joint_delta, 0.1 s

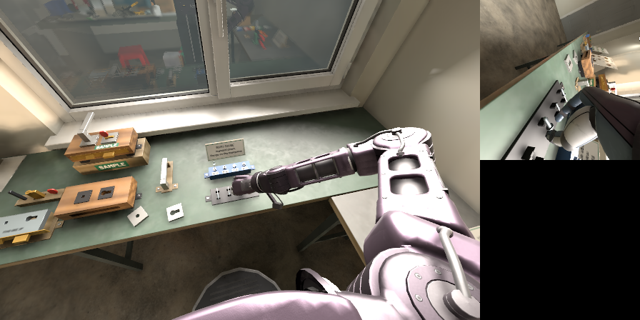R joints 76 52 -120 116 -165 20 -164, 431 -96 795, 49 -1 -87, 5 100 2, 8, tips 13 25 105, 13 54 105, 5 37 62, -8 33 55, -18 33 50. Torso joints 657. Base. Head -14 52. Camera 124 -21 1372, 60 -15 -79, -24 -97 0

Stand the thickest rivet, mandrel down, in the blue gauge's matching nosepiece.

R466500524495499512469501t500500500i500500500m500500499r500500500l500500500 B500500500 E501500
